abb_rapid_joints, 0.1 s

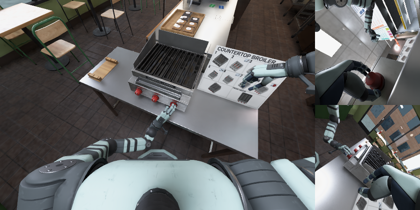R joints 156 78 55 100 84 -37 -116, 399 -371 1047, 1 0 -100, 57 82 1, 6, tips 13 26 105, 13 53 106, 5 37 62, -8 34 55. L joints 25 13 86 75 -69 -29 -158, 428 -88 816, 86 -51 1, 16 26 -95, 48, tips 12 -9 104, 20 -70 105, 5 -69 105, -8 -34 53. Torso joints 670. Base. Head 0 60. Camera 119 -2 1386, 49 0 -87, 0 -100 0
T_ROB_R: MoveAbsJ [156.3,78.4,55.0,100.0,84.2,-36.8,-116.1], vmax, fine, tool0;
T_ROB_R: g_MoveTo 6.4;
T_ROB_R: Set_thumb [12.9,25.8,104.5];
T_ROB_R: Set_index [13.0,52.9,105.5];
T_ROB_R: Set_middle [5.5,36.7,62.1];
T_ROB_R: Set_ring [-8.2,33.5,55.4];
T_ROB_L: MoveAbsJ [25.0,12.7,85.7,75.3,-68.7,-29.4,-158.4], vmax, fine, tool0;
T_ROB_L: g_MoveTo 48.5;
T_ROB_L: Set_thumb [12.4,-8.6,104.2];
T_ROB_L: Set_index [20.3,-70.3,105.2];
T_ROB_L: Set_middle [4.9,-69.1,105.4];
T_ROB_L: Set_ring [-8.1,-34.2,52.8];
Set_torso [669.8];
Set_base [0.0,0.0,0.0];
Set_head [0.1,60.2];

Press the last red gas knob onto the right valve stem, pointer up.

T_ROB_R: g_MoveTo 6.3;
T_ROB_R: Set_thumb [12.7,25.3,104.2];
T_ROB_R: Set_index [12.4,52.6,104.8];
T_ROB_R: Set_middle [5.5,36.7,62.3];
T_ROB_R: Set_ring [-8.2,33.6,54.9];
T_ROB_L: Set_thumb [12.2,-8.8,104.2];
T_ROB_L: Set_index [20.2,-70.5,105.0];
T_ROB_L: Set_middle [4.9,-69.2,105.0];
T_ROB_L: Set_ring [-8.1,-34.0,55.5];
Set_base [0.1,0.0,0.0];
